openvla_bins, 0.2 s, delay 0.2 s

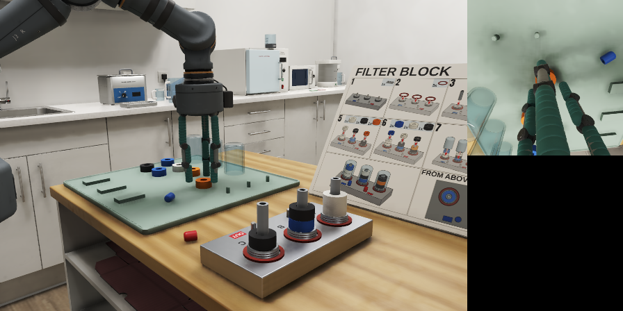R -68 41 867, 3 98 22, -16 22 -96, 48. Base. Camera 267, -2 -98 -22

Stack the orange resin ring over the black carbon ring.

128 131 128 128 128 128 96 128 128 128
